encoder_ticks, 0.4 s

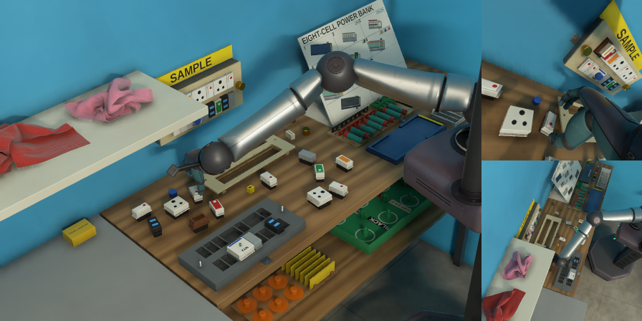R joints -41 83 48 51 70 -74 -70, 536 530 72, 24 -4 -97, 96 -15 24, 57, tips 15 11 124, 24 83 125, 7 82 125, -10 41 65, -22 39 59. Torso joints 741. Base. Camera -805 1108 1148, 72 -39 -57, -50 -86 -5
1586,2992,2600,2627,2850,1207,1252,57,15,11,124,24,83,125,7,82,125,-10,41,65,-22,39,59,741,0,0,2048

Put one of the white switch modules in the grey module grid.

1589,2996,2597,2613,2848,1218,1243,57,15,11,124,24,82,125,7,83,125,-10,40,66,-21,39,60,741,0,0,2048
